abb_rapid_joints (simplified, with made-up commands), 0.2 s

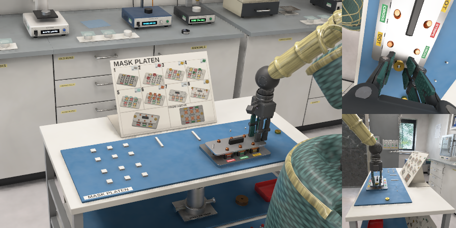R joints 149 21 9 114 -36 -41 120, 671 -275 68, 1 1 -100, 100 -7 1, 30. Torso joints 572. Camera -551 823 963, 77 -45 -46, -48 -88 6
MoveAbsJ [148.9,21.2,9.4,114.3,-35.7,-41.2,119.6], v10, fine, tool0;
g_MoveTo 29.5;
Set_torso [572.2];

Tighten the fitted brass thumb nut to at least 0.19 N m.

MoveAbsJ [147.7,26.5,13.7,114.3,-43.8,-44.9,100.2], v150, fine, tool0;
Set_torso [573.0];
